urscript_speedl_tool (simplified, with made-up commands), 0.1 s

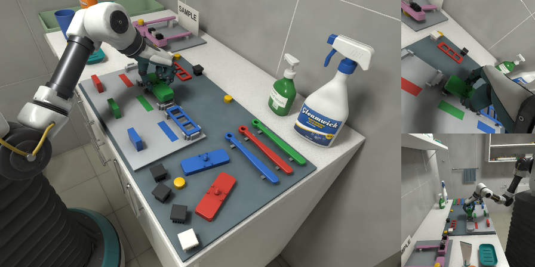R -106 413 601, 0 100 -1, 81 0 58, 32, tips 15 24 124, 24 71 125, 7 71 125, -10 43 56, -22 42 51. Base. Camera 485, 3 71 70, 100 -4 0

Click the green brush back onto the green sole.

speedl(in_tool([-0.002, -0.007, 0.042, 0.00, 0.00, -0.04]), a=5)
rq_move(209)
set_thumb([0.000, 0.000, 0.000])
set_index([0.000, 0.000, 0.000])
set_middle([0.000, 0.000, 0.000])
set_ring([0.000, 0.000, 0.000])
set_little([0.000, 0.000, 0.000])
set_base([0.000, 0.000, 0.00])
